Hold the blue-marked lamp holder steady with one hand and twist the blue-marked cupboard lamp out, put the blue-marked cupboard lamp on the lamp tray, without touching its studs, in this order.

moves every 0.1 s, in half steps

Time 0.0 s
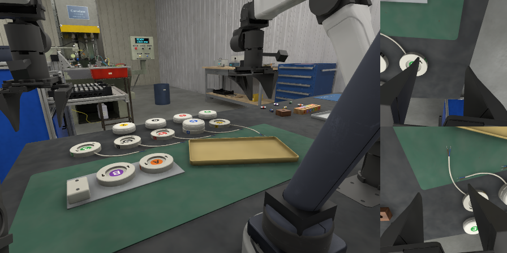C518 R556535412500600497408499461075 L420536354501600498408500461075

hold
R498500501501498502500 L504500505502502499500
R495500504502494503500 L510502510503506498500
R488502507505488509500 L521502524508516497500
R479502509507482515500 L538504542513526495500
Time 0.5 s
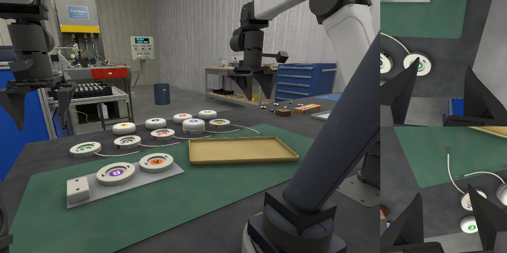C518 R554535414497600499410497456075 L422536357503600500406503467075

R467504513510472520500 L558506561521538491500
R458502515515464526500 L570508577526546487500
R451502515518460529500 L579510585527552486500
R448502515519458531500 L582512586527554486500
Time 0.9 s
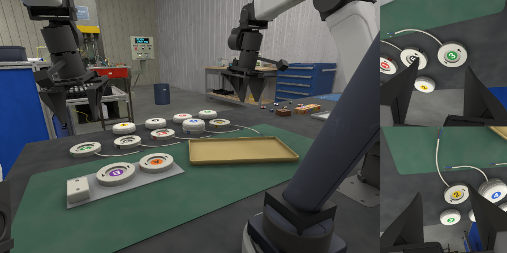C518 R546537417480598505424488436075 L436537370513598515401514498075

R445504515519458531500 L585514583527554486500
R447506513517456532500 L588514586530556487500
R449508509516456530500 L588514586530556487500
R448508508517456532500 L589516585530556487500
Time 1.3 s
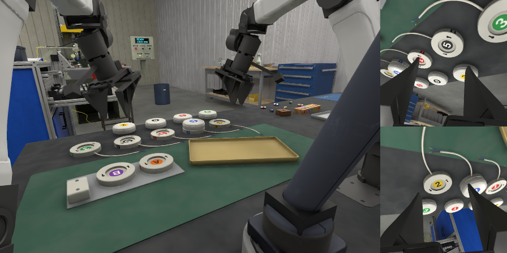C518 R537540420459591507448483416075 L452539386529592525409519537075

R448510505519458531500 L591518584529556485500
R450510504519458531500 L591520581529554485500
R448512502519456531500 L593522580529554485500
R449512499517456532500 L595524576530556487500
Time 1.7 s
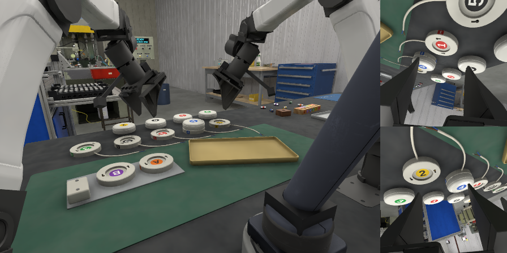C518 R527543421440580503477486404075 L469543401548583528431516570075

R452514497516458530500 L593528570527554486500
R455520494514462527500 L586530562526550487500
R460526491511466524500 L578532551524544489500
R466528489508470519500 L570532537520538490500
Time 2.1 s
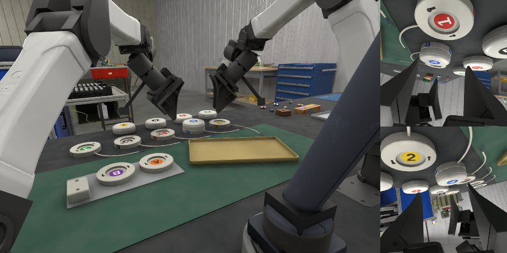C518 R520545421427568495503495400075 L485547412562574524457507590075

R471526489507474515500 L561532529515532490500
R475522491505480513500 L549528520512526493500
R483518491503484510500 L535520513511520494500
R488514491501488507500 L526514507508514497500
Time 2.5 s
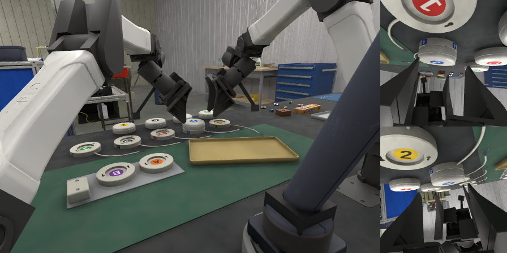C518 R516547420423563489515500401075 L492551415569570520472501596075

L518514506
R493510495 L512516503502506499500
hold
hold
